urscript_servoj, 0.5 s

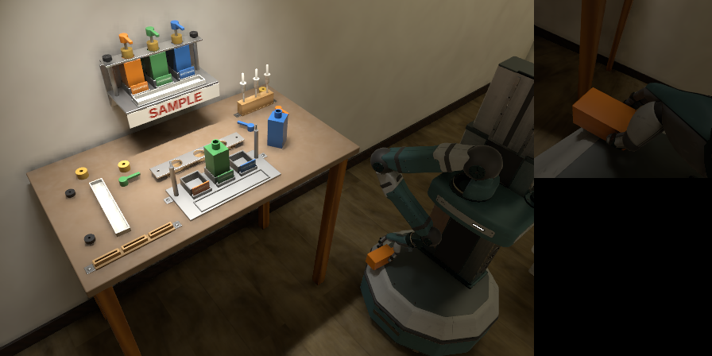R joints 75 110 122 -93 30, 137 -172 294, 32 -5 -95, -14 -99 0, 48, tips 15 16 124, 21 79 125, 4 79 125. Torso joints 401. Base. Camera 1219 369 1720, -46 -58 -67, -79 61 2
servoj([1.3089, 1.9182, 2.1327, -1.6227, 0.5186])
rq_move(129)
set_thumb([0.015, 0.016, 0.124])
set_index([0.021, 0.079, 0.125])
set_middle([0.004, 0.079, 0.125])
set_torso([0.401])
set_base([0.000, 0.000, 0.0000])

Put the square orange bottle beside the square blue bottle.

servoj([1.3116, 1.8214, 2.2857, -1.6809, 0.5169])
rq_move(167)
set_thumb([0.018, 0.056, 0.111])
set_index([0.020, 0.051, 0.118])
set_middle([0.004, 0.064, 0.121])
set_base([0.000, 0.000, 0.0001])
